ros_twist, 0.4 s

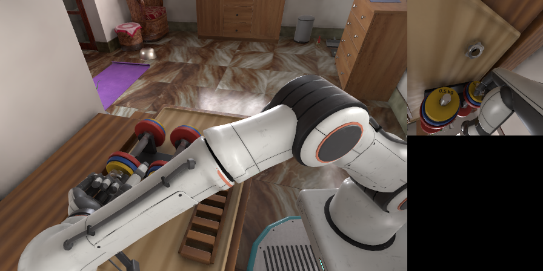R 672 -72 120, -36 -93 -7, 70 -22 -67, 54, tips 21 8 176, 21 106 177, 9 61 105, -14 57 94, -31 55 85. Base. Camera 463 332 596, 2 -76 -65, -100 1 -4

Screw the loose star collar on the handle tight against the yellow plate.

twist: {linear: {x: 0.062, y: 0.024, z: -0.038}, angular: {x: 0.13, y: -0.12, z: -0.14}}
gripper: {position: 0.069}
thumb: {thumb_x: 0.000, thumb_y: 0.000, thumb_z: 0.000}
index: {index_x: 0.001, index_y: 0.029, index_z: -0.003}
middle: {middle_x: 0.000, middle_y: 0.000, middle_z: 0.000}
ring: {ring_x: 0.000, ring_y: 0.000, ring_z: 0.000}
little: {little_x: 0.000, little_y: 0.000, little_z: 0.000}
cmd_vel: {linear: {x: 0.000, y: 0.000}, angular: {z: 0.000}}
